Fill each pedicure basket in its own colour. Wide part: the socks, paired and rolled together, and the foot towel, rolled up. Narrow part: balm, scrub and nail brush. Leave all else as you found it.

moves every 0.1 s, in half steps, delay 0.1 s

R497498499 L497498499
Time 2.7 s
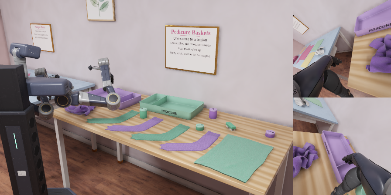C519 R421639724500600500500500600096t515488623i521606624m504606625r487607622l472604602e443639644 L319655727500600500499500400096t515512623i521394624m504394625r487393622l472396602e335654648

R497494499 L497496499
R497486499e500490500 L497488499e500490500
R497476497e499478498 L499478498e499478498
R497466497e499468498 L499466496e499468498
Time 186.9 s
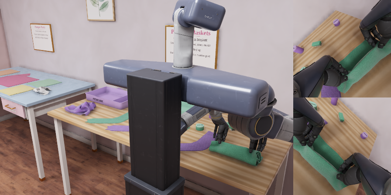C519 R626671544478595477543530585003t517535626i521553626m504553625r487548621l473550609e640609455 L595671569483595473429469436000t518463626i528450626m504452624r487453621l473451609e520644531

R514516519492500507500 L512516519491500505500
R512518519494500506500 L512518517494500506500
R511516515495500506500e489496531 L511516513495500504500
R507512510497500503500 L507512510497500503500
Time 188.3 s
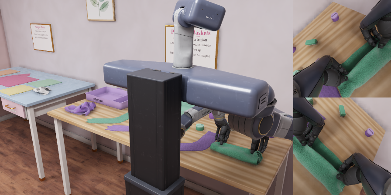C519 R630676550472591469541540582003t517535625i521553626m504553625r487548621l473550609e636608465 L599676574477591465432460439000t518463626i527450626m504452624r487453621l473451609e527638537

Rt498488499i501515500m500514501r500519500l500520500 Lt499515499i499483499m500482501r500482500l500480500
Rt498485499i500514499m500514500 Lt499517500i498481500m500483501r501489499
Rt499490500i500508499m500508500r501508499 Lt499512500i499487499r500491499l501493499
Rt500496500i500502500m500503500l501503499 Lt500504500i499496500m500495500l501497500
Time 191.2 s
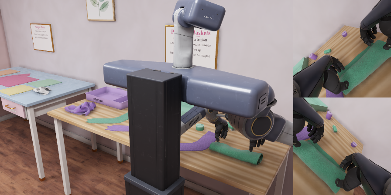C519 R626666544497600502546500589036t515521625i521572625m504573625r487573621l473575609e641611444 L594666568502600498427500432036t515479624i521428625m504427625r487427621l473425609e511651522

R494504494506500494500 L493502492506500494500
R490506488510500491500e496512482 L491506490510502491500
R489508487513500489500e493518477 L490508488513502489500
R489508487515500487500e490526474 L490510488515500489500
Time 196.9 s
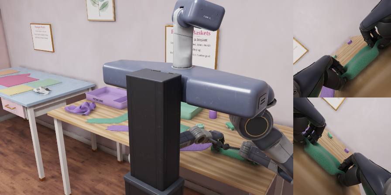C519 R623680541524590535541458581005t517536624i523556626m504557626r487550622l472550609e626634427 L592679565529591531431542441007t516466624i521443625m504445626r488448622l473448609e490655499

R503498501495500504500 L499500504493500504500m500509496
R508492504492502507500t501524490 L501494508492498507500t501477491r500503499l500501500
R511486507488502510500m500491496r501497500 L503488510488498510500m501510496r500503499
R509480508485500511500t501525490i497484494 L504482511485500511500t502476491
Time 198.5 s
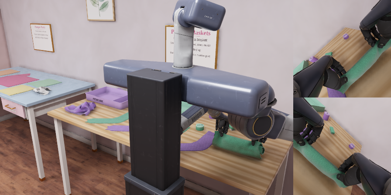C519 R630661549497600501548500588004t517535625i521555626m504554626r487547622l472549609e643606449 L599661574502600497425500434005t516466625i521446625m504447626r487453622l473451609e515648527

R503444501i499484494 L499444503
R503444501e508468506 L499444503
R503446501 L501446504
R503450501t501527489 L501450504
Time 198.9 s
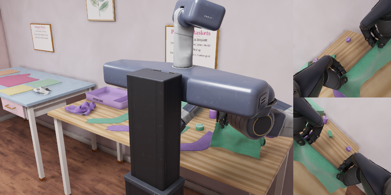C519 R631650550497600501548501588004t517535625i523554627m504554626r487547622l472549609e644600450 L599650574502600497425500433005t516466625i521446625m504447626r487453622l473451609e520644532

R503456501 L501456502
R501464502 L498464501
R500474500 L498474501
R499482498 L498484501
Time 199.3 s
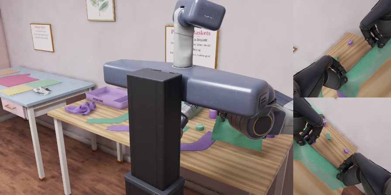C519 R631641550497600501548501588004t517535625i523554627m504554626r487547622l472549609e645595451 L599641575502600497425500433005t516466625i521446625m504447626r487453622l473451609e524640535

L498492501
hold
hold
hold
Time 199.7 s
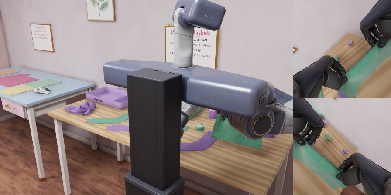C519 R632640550497600501548501588004t517535625i523554627m504554626r487547622l472549609e645594451 L600640575502600497425500434005t516466625i521446625m504447626r487453622l473451609e525639536

hold
hold
hold
hold
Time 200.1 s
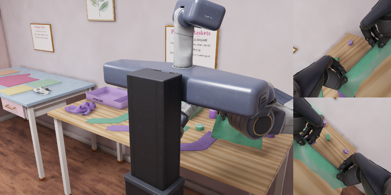C519 R631640550497600501548501588004t517535625i523554627m504554626r487547622l472549609e645594451 L600640575502600497425500434005t516466625i521446625m504447626r487453622l473451609e525639536

hold
hold
hold
hold
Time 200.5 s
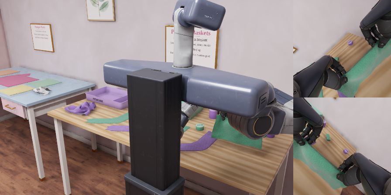C519 R631640550497600501548501588004t517535625i523554627m504554626r487547622l472549609e645595451 L600640575502600497425500434005t516466625i521446625m504447626r487453622l473451609e525639536

hold
hold
hold
hold
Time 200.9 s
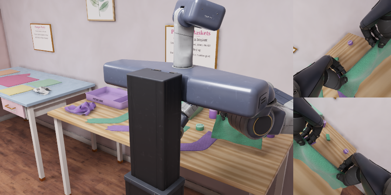C519 R631640550497600501548501588004t517535625i523554627m504554626r487547622l472549609e645595451 L600640575502600497425500434005t516466625i521446625m504447626r487453622l473451609e525639536

hold
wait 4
B501501500
B502506500
B505513501
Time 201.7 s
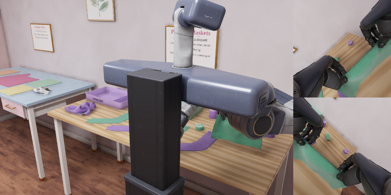C519 R631640550497600501548501588004t517535625i523554627m504554626r487547622l472549609e645595451 L600640575502600497425500434005t516466625i521446625m504447626r487453622l473451609e525639536

B508521502
B511528502
B513534502
B516540503
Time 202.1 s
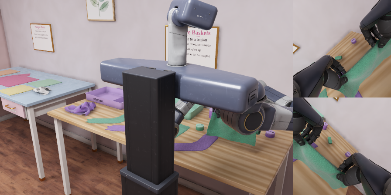C519 R626640560497600501547501588004t517535625i523554627m504554626r487547622l472549609e641595460 L594640585502600497426500433005t516466625i521446625m504447626r487453622l473451609e520639544

B518546503
B520551503
B522555504
R496498501 B523559504
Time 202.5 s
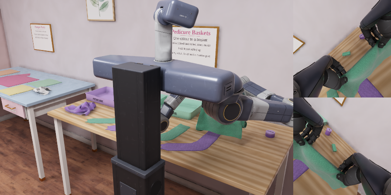C519 R615640581497600501546501589004t517535625i523554627m504554626r487547622l472549609e631595479 L582640605502600497426500432005t516466625i521446625m504447626r487453622l473451609e509639563

B524562504
B525565505
Lm501509496 B526566505
B526566504
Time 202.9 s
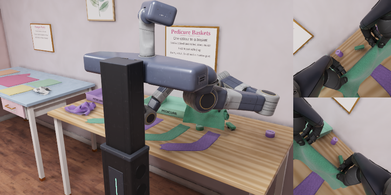C519 R599640609497600501545501589004t518535625i523554627m504554626r487547622l472549609e617595506 L566640633502600497427500431005t516466625i521446625m504447626r487453622l473451609e494639588

B526566504
B525565505
Lt501474490 B524564505
B523561504
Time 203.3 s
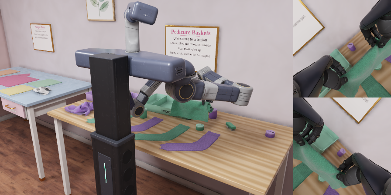C519 R582640637497600501544501590004t518535625i523554627m504554626r487547622l472549609e602594535 L549640661502600497428500430005t516467625i521446625m504447626r487453622l473451609e478639615

B523557504
Li499513495 B521553504
B519549503
B517543502
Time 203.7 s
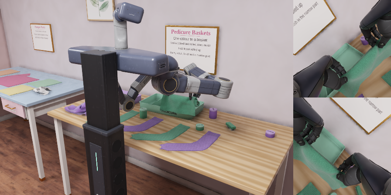C519 R567640661497600501543501590004t518535625i523554627m504554626r487547622l472549609e588594560 L534640684502600497429500430005t516466625i521445625m504447626r487453622l473451609e463639638

B515537503
B512530503
B509524502
B506517501
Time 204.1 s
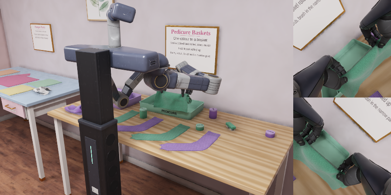C519 R558640676497600501542501591004t518535625i523554627m504554626r487547622l472549609e579594576 L525640699503600497430500429005t516466625i521446626m504447626r487453622l473451609e453639654

B504510500
hold
hold
hold
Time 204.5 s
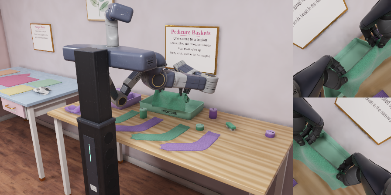C519 R556640679497600501542501591004t518535625i523554627m504554626r487547622l472549609e576594581 L523640702502600497430500429005t516466625i521446626m504447626r487453622l473451609e450639658

hold
hold
hold
hold
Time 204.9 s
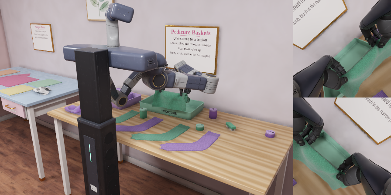C519 R556640679497600501542501591004t518535625i523554627m504554626r487547622l472549609e576594581 L523640702502600497430500429005t516466625i521446626m504447626r487453622l473451609e451639658

hold
hold
hold
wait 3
R504498511 L504498511
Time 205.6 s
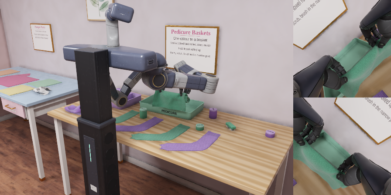C519 R556640679497600501542501591004t518535625i523554627m504554626r487547622l472549609e576594581 L523640702502600497430500429005t516466625i521446626m504447626r487453622l473451609e451639658

R508500525 L508500525
R513500542 L513500542
R519500553 L518498555
R521498558502498499500 L519498559502498499500
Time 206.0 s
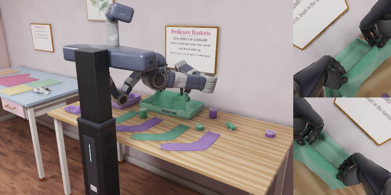C519 R558640684496600501542501591004t518535625i523554627m504554626r487547622l472549609e575594585 L525640707502600497430499429005t516466625i521446626m504447626r487453622l473451609e452637661

R520502557e480492544 L518502555
R518514549 L518514549
R515530539 L515530539
R510546524 L508546525i499513495
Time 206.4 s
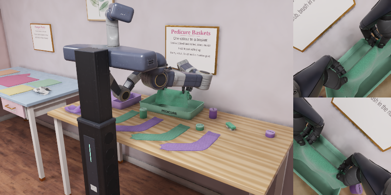C519 R563641697496600501541501591004t518535625i523554627m504554626r487547622l472549609e571593594 L529642719502600497430500428005t516466625i521446626m504447626r487453622l473451609e455632665

R506556511 L504556511
R503554503 L501554504
R502546499 L501544502
R500534500e493512504 L500532500
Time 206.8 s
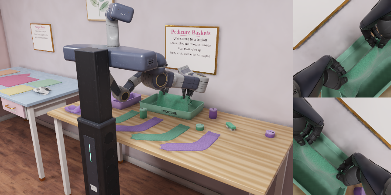C519 R564653701496600501541500591004t518535625i523554627m504554626r487547622l472549609e567599597 L531653723502600498430500428005t516466625i521446626m504447626r487453622l473451609e454634664

R500522500 L500522500
R499510498 L497512499
L497502499
hold
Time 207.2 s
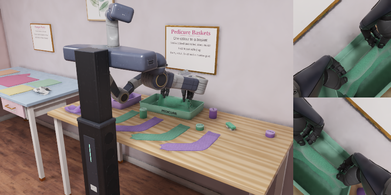C519 R565658701497600501541500591004t518535625i523554627m504554626r487547622l472549609e566601598 L531658724502600498430500428005t516466625i521446626m504447626r487453622l473451609e453635663

hold
R499498498
hold
R500496500 L501496502
R506490506501498497500 L504490507501498497500
R511482515503498497500 L509482514503498497500
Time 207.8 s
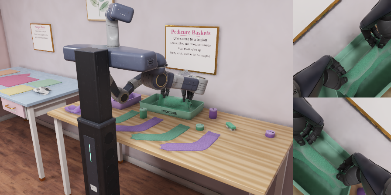C519 R565658701497600501541500591004t518535625i523554627m504554626r487547622l472549609e566601598 L532658724502600498430500428005t516466625i521446626m504447626r487453622l473451609e453635663

R516476524505500496500 L514478525505500496500
R520478531507500496500 L521478533507500496500
R523490533508500493500 L522490535507500496500
R518504524508500493500 L517502526507500496500
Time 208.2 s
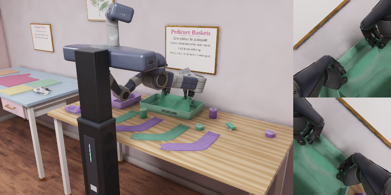C519 R569654707499600505540496591004t518535625i523554627m504554626r487547622l472549609e565599601 L535654729505600501431505428005t516466625i521446626m504447626r487453622l473451609e456631666

R498512494 L497512497
R480516469500500500500e514508477 L478518469500500500500
R471514455497500503500 L469516455496500501500
R470510453495500504500 L469510455496500501500
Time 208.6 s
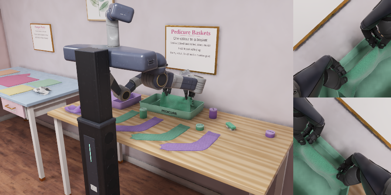C519 R569657708502600508540492591004t518535625i523554627m504554626r487547622l472549609e565601600 L536657730507600504431507428005t516466625i521446626m504447626r487453622l473451609e455633665

R471512455495500504500 L470510457497500503500
R472514459495500504500 L471514461495500504500
R476518466495500504500 L477520467493500504500
R481522474494500502500e501506491 L481522474495500504500
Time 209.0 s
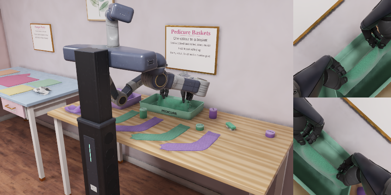C519 R563659698499600505540496591004t518535625i523554627m504554626r487547622l472549609e568604593 L529659721505600501431504428005t516466625i521446626m504447626r487453622l473451609e450639659

R488520483494500502500 L486518481497500503500
R492512488 L490512488497500503500
hold
hold
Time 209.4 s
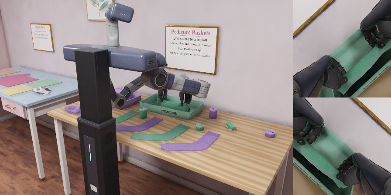C519 R560664694497600502540499591004t518535625i523554627m504554626r487547622l472549609e569605592 L527664717503600498431500428005t516466625i521446626m504447626r487453622l473451609e448641657

hold
hold
R496506495499500503500 L495506497
R496514493497500503500 L494514495498500501500
R496520495495500504500 L497522497495500504500
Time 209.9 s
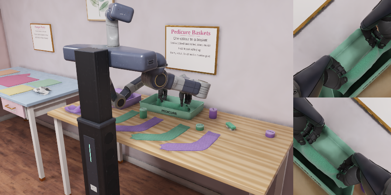C519 R560664694497600501540500591004t518535625i523554627m504554626r487547622l472549609e568605591 L526664716503600497431500428005t516466625i521446626m504447626r487453622l473451609e448642656

R501522502492500507500 L499524503492500507500
R509516514490500507500 L507516515490502507500
R516510524489500506500 L516508524490502507500
R520508529489500506500 L520508529490500507500
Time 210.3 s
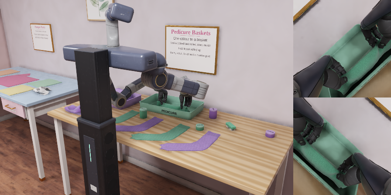C519 R560669694492600495540507591004t518535625i523554627m504554626r487547622l472549609e566606595 L527669717499600492431493428005t516466625i521446626m504447626r487453622l473451609e449640658

R520508529490500507500 L520510529490500507500
R519510527490500507500 L519512527490500507500
R519514526491500505500 L517512526491500505500
R515514520493500504500 L514512523495500504500
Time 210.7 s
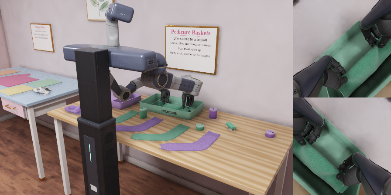C519 R564671701487598487540517590003t518535625i523554627m504554626r487547622l472549609e559605605 L531672723493598483431483430004t516466625i521446626m504447626r487453622l473451609e457631665

R511514515 L512514517497500503500
R509512510498502501500 L508512512496500501500
R506508505498502501500 L504508507498500501500
Li499514494
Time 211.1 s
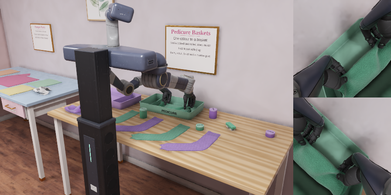C519 R567675705484597483539522589004t518535625i523554627m504554626r487547622l472549609e551604614 L534675728490597479432478430004t516466625i521446626m504447626r487453622l473451609e461623669

R499500498
hold
hold
R498496494499498498500 L499498498i500513495
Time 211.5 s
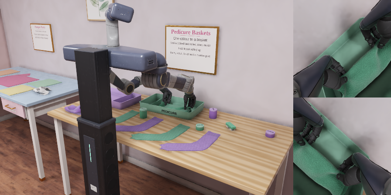C519 R568675706484597483540522589004t518535625i523554627m504554626r487547622l472549609e548603616 L534675728490597479432478430004t516466625i520446626m504447626r487453622l473451609e462622670

R498494492t499518493i497493496m500498498r499506501l499505501 L499496498t501483494i500506497m500503497r499494500l498495501
Rt498501498i498507499m500509500r500514501l499514501 Lt499499498i501493499m500491499r500487500l498484502
Rt497489499i499516499m500512499r499522500l500521500 Lt499511500i500484500m500481500r499478500l500477501
Rt498485499i499517499m500514499r500516500 L497498499t498514500i500485499m500484499r500484500
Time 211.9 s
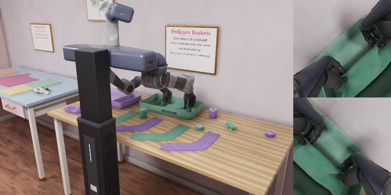C519 R568675705485597482539522589006t517536625i521557626m504557626r487553622l471554610e549603615 L534675728490597479432478430007t516465624i521443626m504444626r487447622l471446610e462622670

R499498496t498484500i499514499m500512500r501508499l501508499 L497498499500498500500t498515500i500488499m500488499r501491499l502491499
Rt499492500i500505499m500507500r501505500l501506499 Lt500506500i500496500m500496499r501494500l501496499
Rt500499500i500499500 Lt500501500m500499500
Li500501501m500501501r500497500
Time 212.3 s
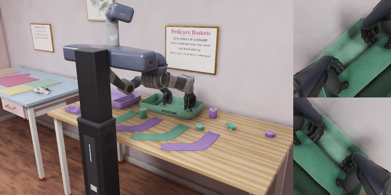C519 R568675705485597482539522589037t515520624i521574625m504572625r488568622l472570609e549603615 L534675728490597479432478430037t515479624i521427625m504427625r488431621l472428610e462622670

Rm500499500 Li500501500
Lt500499500m500501500
Rt500503500i500499500r500496500l500495500
Rt501508499i500497499
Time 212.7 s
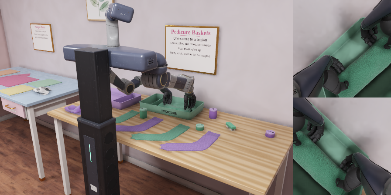C519 R568675705485597482539522589034t515522624i521571625m504571625r488571622l472574609e549603615 L534675728490597479432478430035t515478624i521429625m504429625r488428621l473426609e462622670

Rt501510499i500495499m500499500
R496496495m500498500r500498500
R496496493t500502500i500498500r500498500l500499500 L499498496
Rr500497500l500497500
